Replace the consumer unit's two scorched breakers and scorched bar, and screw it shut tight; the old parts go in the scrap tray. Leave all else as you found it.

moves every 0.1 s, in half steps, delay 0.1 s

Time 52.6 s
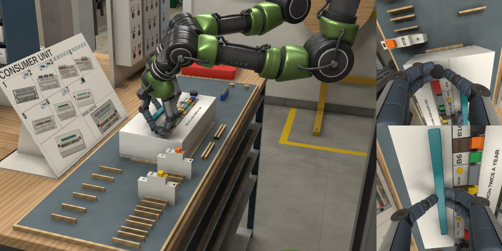C524 R483631570501600500595499469009t500490643i512516646m488516646e575564606 L483630530500600500416500554016t500516644i512483646m488483646e584579524

R501484502 L503490501m500508497
R501482502 L503490501
R501482502 L503488501t500491497i500508497
R500484500 Lt500492497
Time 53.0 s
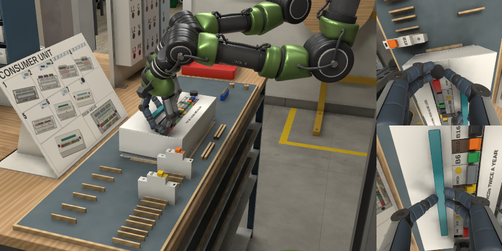C524 R483630570501600500595499469009t500490643i512516646m488516646e575564606 L483628530500600500416500554016t500516645i512483646m488483646e584579524

R500486500 Lt500491497i500509497
Lt500490496m500509497
Lt500491497i500508497m500508498
Lt500490496i500510496m500509497
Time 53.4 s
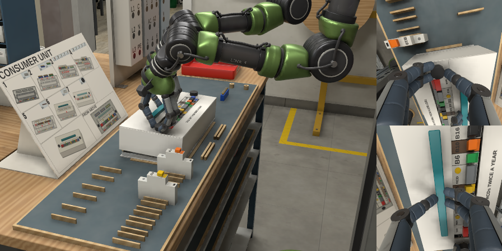C524 R483629570501600500595499469009t500490643i512516646m488516646e576564606 L483627530500600500416500554016t500516645i512483646m488483646e584579524

Rt500535474i500466481m500464480 Lt500488495i500511496m500511496
R498490501
R498492501 Lt500487495i500512496m500512496
R496494502
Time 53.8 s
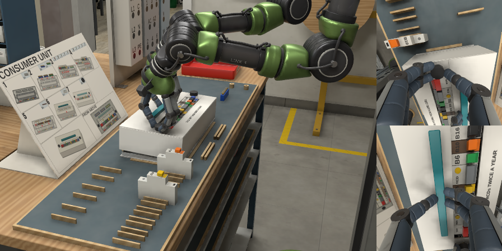C524 R483629570501600500595499469009t500490643i512516646m488516646e576564606 L483627530500600500416500554016t500516644i512483646m488483646e584579524

R496496502 Lt500491497i500509497m500509497
R494496502 Lt500492497m500508497
R494496502501500502500
R494494502 L501498502i500508497
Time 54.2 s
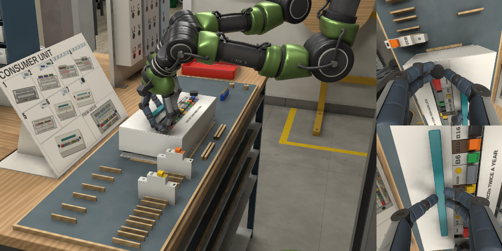C524 R483629570501600500595499469009t500490643i512516646m488516646e575564606 L483627530500600500416500554016t500516645i512483646m488483646e584579524

R497490503
R499488503
R501486502
R502486499
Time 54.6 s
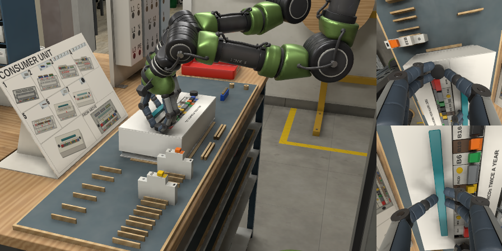C524 R483629570500600500595499469009t500490643i512516646m488516646e575564606 L483627530500600500416500554016t500517645i512483646m488483646e584579524

R504486498 Lt500490497i500509497m500509497
hold
hold
Rt500519486i500474485m500473484
